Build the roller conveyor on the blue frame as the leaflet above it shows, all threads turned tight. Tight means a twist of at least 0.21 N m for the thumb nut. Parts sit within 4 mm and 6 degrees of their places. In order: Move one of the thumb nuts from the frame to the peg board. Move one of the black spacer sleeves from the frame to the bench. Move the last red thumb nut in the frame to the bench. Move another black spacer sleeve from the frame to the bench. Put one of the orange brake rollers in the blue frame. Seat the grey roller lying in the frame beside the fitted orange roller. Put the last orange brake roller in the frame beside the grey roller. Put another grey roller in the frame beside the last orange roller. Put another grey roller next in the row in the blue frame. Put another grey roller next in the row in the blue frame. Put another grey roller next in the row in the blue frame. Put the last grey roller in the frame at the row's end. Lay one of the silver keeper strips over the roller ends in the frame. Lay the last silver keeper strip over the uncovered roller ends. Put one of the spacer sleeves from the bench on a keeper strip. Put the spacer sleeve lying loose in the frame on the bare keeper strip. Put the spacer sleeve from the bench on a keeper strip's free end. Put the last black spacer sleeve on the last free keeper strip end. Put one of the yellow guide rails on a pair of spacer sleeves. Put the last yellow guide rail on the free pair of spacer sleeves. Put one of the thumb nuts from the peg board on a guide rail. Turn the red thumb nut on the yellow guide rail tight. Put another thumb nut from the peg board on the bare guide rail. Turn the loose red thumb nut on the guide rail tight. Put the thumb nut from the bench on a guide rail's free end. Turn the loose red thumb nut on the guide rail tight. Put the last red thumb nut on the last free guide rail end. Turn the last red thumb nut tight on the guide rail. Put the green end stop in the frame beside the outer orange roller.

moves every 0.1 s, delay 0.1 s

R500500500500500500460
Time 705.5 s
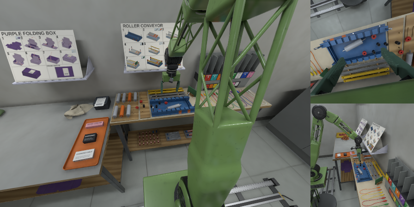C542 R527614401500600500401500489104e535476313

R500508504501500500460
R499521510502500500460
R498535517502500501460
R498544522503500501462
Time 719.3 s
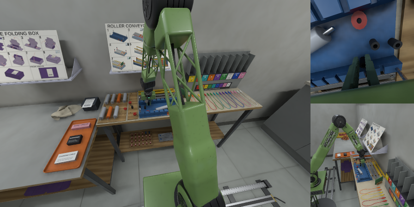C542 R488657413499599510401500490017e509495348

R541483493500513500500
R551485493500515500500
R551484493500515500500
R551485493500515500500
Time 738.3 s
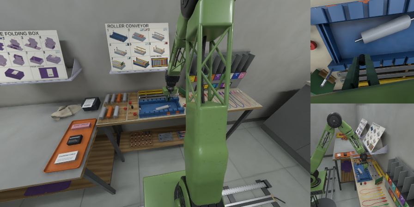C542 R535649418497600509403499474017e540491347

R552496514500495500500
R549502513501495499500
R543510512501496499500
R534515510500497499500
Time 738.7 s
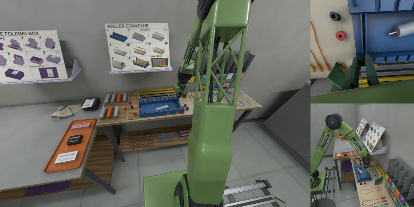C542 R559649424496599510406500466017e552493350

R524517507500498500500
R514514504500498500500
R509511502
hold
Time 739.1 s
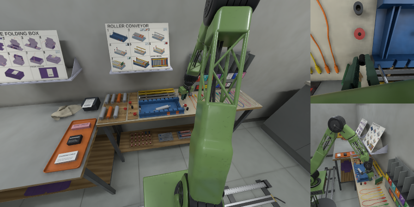C542 R566655425496600509407499464017e558497355

R501501500
hold
hold
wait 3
R500507500
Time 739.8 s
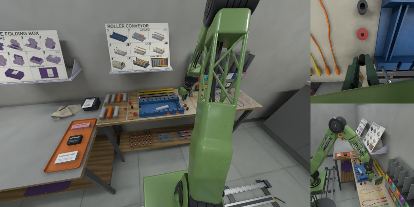C542 R567656426496600509407500464017e558498355

R500513499501500499500
R500514499
R500509499500500500500
R500505500
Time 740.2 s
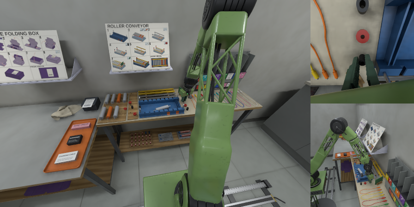C542 R567661425497599510407501464017e558500359

hold
hold
hold
R500500500500500500525
hold
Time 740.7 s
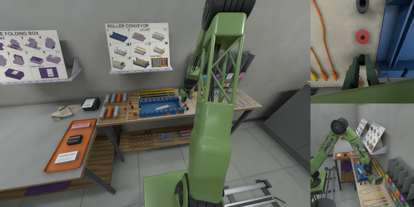C542 R567661425497599510407500464017e558500359

hold
hold
hold
hold
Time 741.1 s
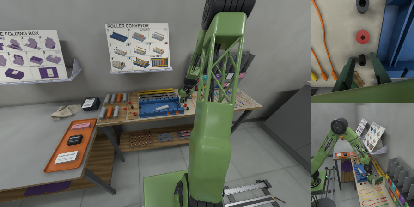C542 R567661425497599510407500464042e558500359

R500498500
R500490500
R500482500
R498476499
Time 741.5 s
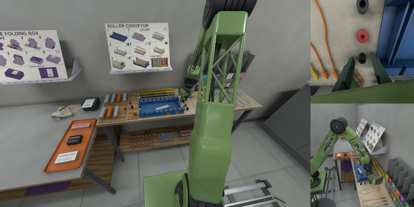C542 R567657425497599510407500464042e558498356

R494475497501501500500
R481477491505503499500
R468482485508505498500
R463486483508505498500
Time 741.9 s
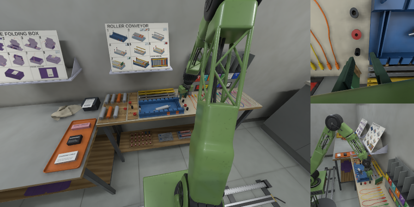C542 R559648422499599516405504468042e551491346

R466488484508505499500
R472490487506504499500
R477492490505503499500
R484495493503502500500
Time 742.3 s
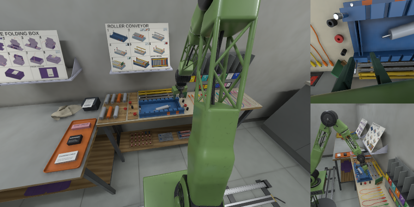C542 R546643417503597526404509474042e543486337

R490496495502502500500
R496499498501501500500
hold
hold
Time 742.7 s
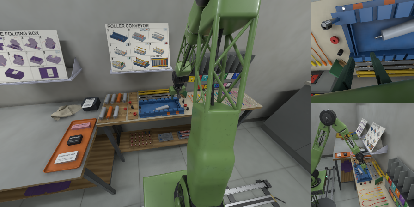C542 R544642415503596528403510476042e541485335

hold
hold
R500500500
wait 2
B500503500
B500510500
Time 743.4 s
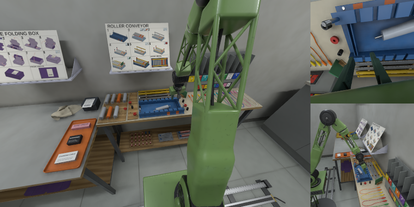C542 R544642415503596528403510476042e541485335

B500521500
B500532500
B500542500
B500549500
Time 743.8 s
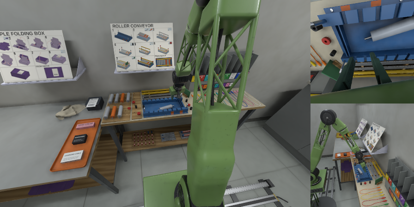C542 R544642415503596528403510476042e541485335

B500555500
B500559501
B501562501
B501562500
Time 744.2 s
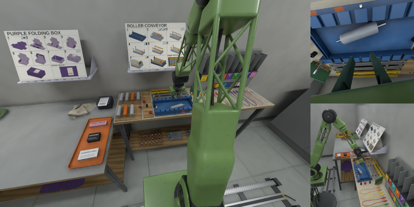C542 R544642416503596528403510476042e541485335

B500561500
B500557500
B500551500
B500543500
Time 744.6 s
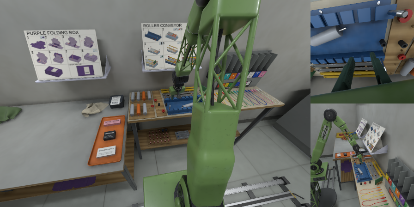C542 R544642415503596528403510476042e543485335

B501535500
B501525500
B500514500
hold
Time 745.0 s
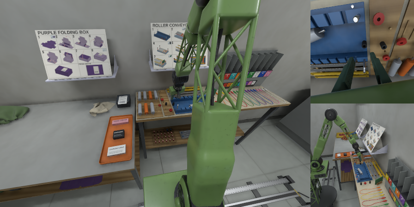C542 R544642416503596528403510476042e541485335

hold
B500500500
hold
hold
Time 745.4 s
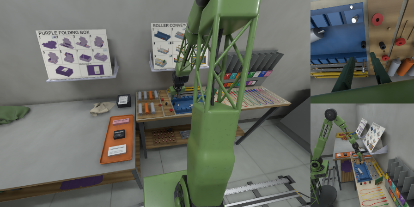C542 R544642415503596528403510476042e541485335

hold
R487501503501501500500
R472502506502502499500
R463503508503502499500
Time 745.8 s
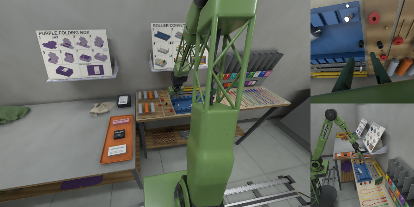C542 R538643417504596529403511478042e538485336

R462503508504502500500
R461503509504502500500
R460503509503502499500
R459504509503502499500
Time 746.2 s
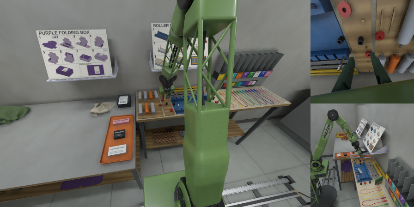C542 R519644422507594534403514481042e527487339

R456504511504503500500
R452504515505503500500
R454503521505503499500
R460503527504503499500
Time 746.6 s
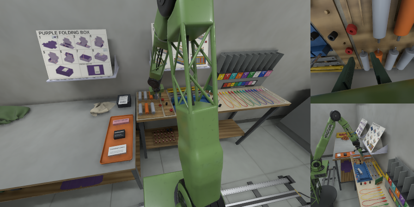C542 R502646429509592539402516486042e514491343

R470502529504503500500
R480501527504502500500
R488500522503501500500
R493500515
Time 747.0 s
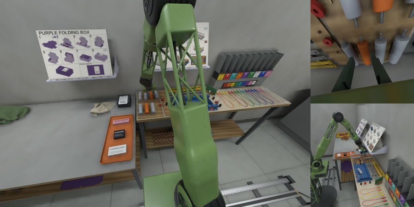C542 R492647440511590543402517490042e508496349

R497499509501501500500
hold
hold
hold
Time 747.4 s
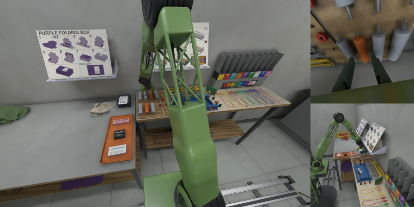C542 R492646442512589544402517491042e507497350

hold
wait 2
R500510504
R501520508500499500500
R501524510
